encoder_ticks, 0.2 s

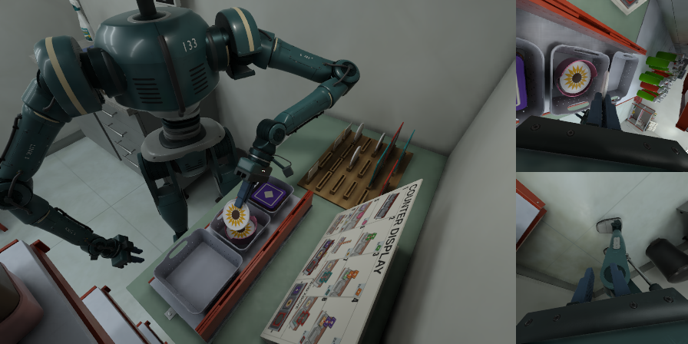R joints 17 51 -104 67 -28 12 -138, 114 -315 565, -7 41 -91, -100 2 8, 30. L joints 60 56 -90 132 -135 40 111, 360 56 963, 32 -63 -71, 30 -64 70, 4. Torso joints 477. Base. Camera 765 -76 1509, -64 30 -71, 45 89 -3
2240,2627,863,2809,1724,2179,473,30,2728,2682,1027,3549,511,2508,3314,4,477,0,0,2048

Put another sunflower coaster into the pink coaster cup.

2238,2624,867,2804,1725,2181,471,30,2703,2673,1000,3518,465,2473,3321,0,478,0,0,2048
